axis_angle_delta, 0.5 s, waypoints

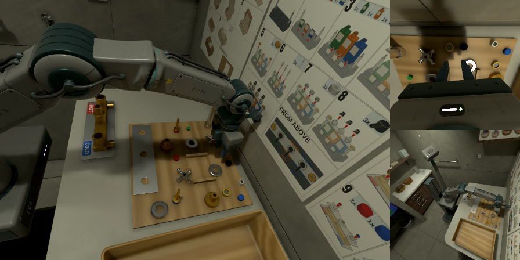R 741 -38 948, 12 0 -99, 8 -100 1, 30. Base. Camera 447 -379 1432, 33 63 -70, 94 -28 19

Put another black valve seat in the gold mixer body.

position: 3.3 -2.6 -0.2; rotation: -0.09 0.73 -0.68 1.5
base: 0.0 0.0 0.0
